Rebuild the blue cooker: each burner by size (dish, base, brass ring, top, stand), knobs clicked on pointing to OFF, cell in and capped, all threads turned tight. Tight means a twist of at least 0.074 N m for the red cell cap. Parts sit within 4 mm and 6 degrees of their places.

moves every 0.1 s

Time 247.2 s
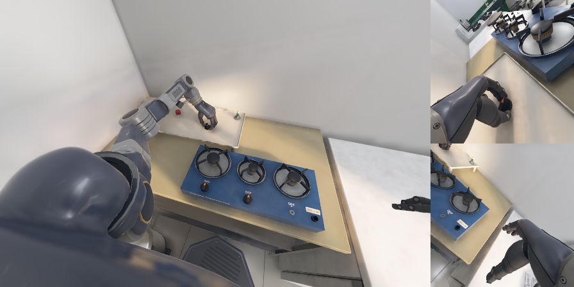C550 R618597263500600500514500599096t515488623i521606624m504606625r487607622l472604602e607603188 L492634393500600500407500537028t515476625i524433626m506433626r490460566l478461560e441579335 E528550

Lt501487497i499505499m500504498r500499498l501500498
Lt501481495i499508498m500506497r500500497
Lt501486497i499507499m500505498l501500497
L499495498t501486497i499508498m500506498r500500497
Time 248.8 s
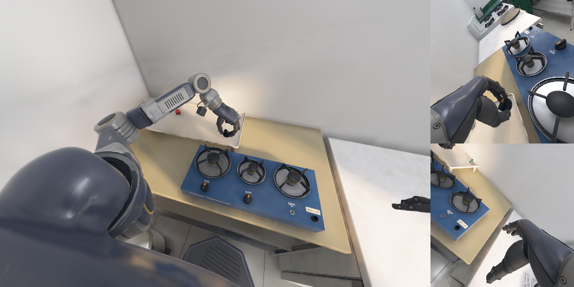C550 R618597263500600500514500599096t515488623i521606624m504606625r487607622l472604602e607603188 L517614358499600500401499513026t515474624i524433625m506434625r490458557l478459551e426580329 E528550

L531499456500491500500e505500503
L531499456499491499500e510498506
L531499456499491500500
L531500457499491500500
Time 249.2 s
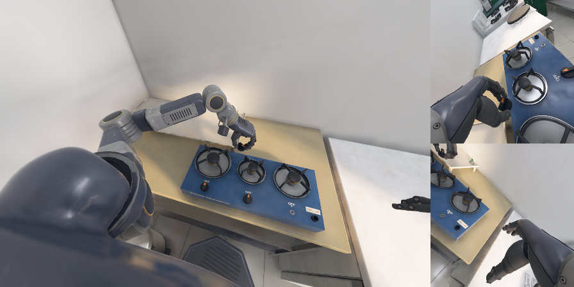C550 R618596263500600500514500599096t515488623i521606624m504606625r487607622l472604602e608603188 L530614339499600499400499500026t515474624i524433625m506434625r490458556l478458551e430578332 E528550

L531500457500491499500
L530499456500491500500e533494513
L530499456500491500500e540493513
L530500457499491500500e545494511
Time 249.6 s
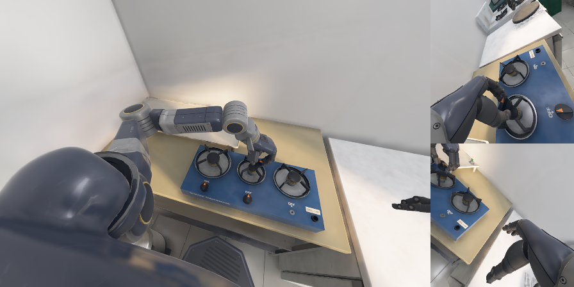C550 R618597263500600500514500599096t515488623i521606624m504606625r487607622l472604602e607603188 L544614320499600499401499487026t515474624i524433625m506434625r490458556l478458551e444576337 E528550

L530500457499491499500e550495508
L531499457500491499500
L531499456500491500500
L530501457499491500500
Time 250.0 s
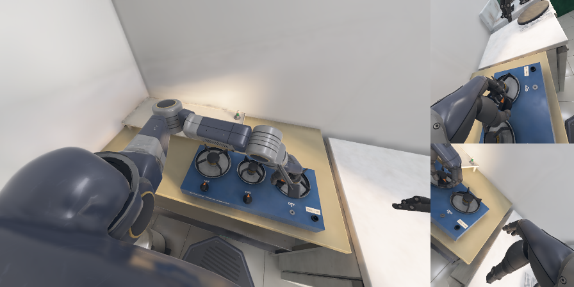C550 R618596263500600500514500599096t515488623i521606624m504606625r487607622l472604602e607603188 L556614303499600499403499475026t515474624i524433625m506434625r490458556l478458551e469574339 E528550

L528506458499491499500e557498488
L523512465500493499500e546502486
L516518476500495500500e531509487
L508520486500497500500e516511491
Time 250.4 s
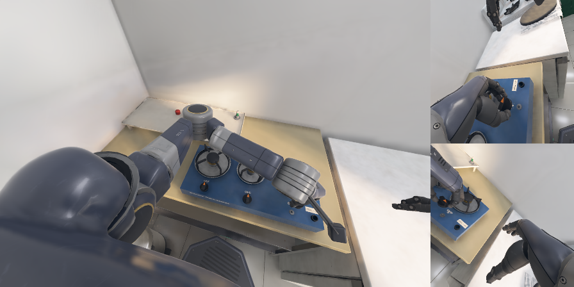C550 R618597263500600500514500599096t515488623i521606624m504606625r487607622l472604602e607603188 L569619286499600498407498463026t515474624i524433625m506434625r490458556l478458551e489576334 E528550

L502516494e505508496
L499510498
hold
hold
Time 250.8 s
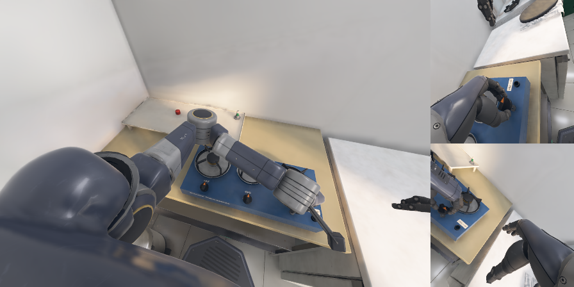C550 R618596263500600500514500599096t515488623i521606624m504606625r487607622l472604602e607603188 L570624285499600498407499463026t515474624i524433625m506434625r490458556l478458551e490578332 E528550

hold
L499500500
hold
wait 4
L498499500
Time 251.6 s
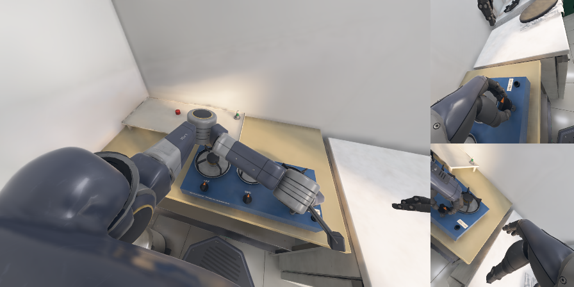C550 R618596263500600500514500599096t515488623i521606624m504606625r487607622l472604602e607603188 L570624285499600498407499463026t515474624i524433625m506434625r490458556l478458551e490578332 E528550

hold
hold
hold
L498503499499500500500
L497507499
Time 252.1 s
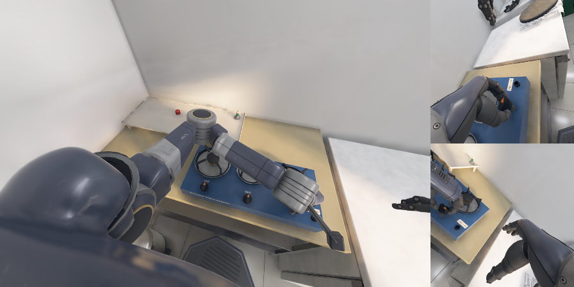C550 R618596263500600500514500599096t515488623i521606624m504606625r487607622l472604602e607603188 L570625285499600498407499463026t515474624i524433625m506434625r490458556l478458551e490579332 E528550

L497511499499500501500
L498513499499500501500
L498512500
L498510500
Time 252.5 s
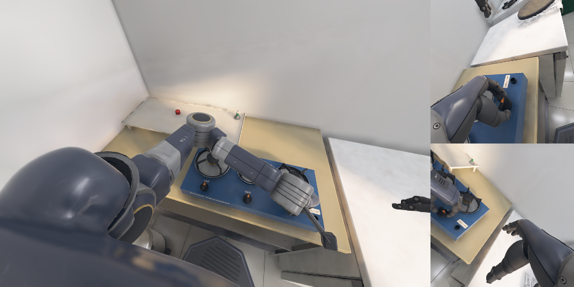C550 R618596263500600500514500599096t515488623i521606624m504606625r487607622l472604602e607603188 L569630284498600496407497463026t515474624i524433625m506434625r490458556l478458551e488582332 E528550

L498508500
L499505500
L499502500
L498501500
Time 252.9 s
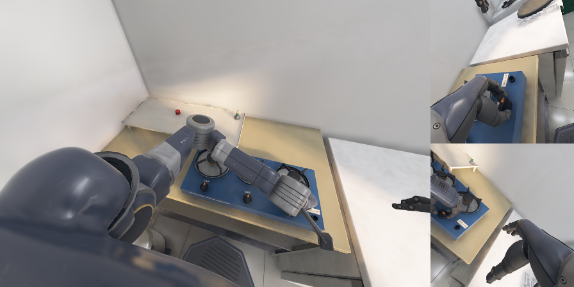C550 R618596263500600500514500599096t515488623i521606624m504606625r487607622l472604602e607603188 L569632285498600496407497463026t515474624i524433625m506434625r490458556l478458551e488583332 E528550

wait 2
L498500500t501490498i499505499m500504499
Lt500499500i500500501m500500501
Lt500502500i500499500m500498500
Lt500503500i500497500m500497500
Lt500503499i500496499m500496499
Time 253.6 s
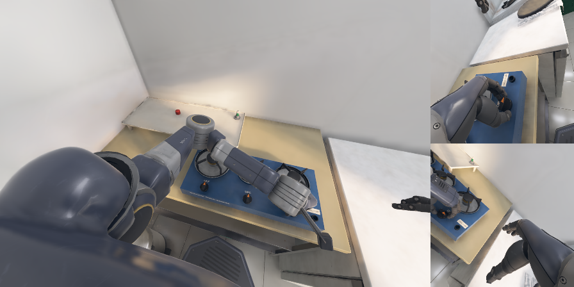C550 R618596263500600500514500599096t515488623i521606624m504606625r487607622l472604602e607603188 L569632285498600496407497463030t515477625i524431626m506432625r490458556l478458551e488583332 E528550

L499499500t500505500i500494500m500494500r500501502l500501501
L499495499502500499500t500504500r500503503l500501503
L498491498504503498500t500502500i500498500r500501506l500501503e502491502
L498493498503522499500r500501504l501502505e488486509
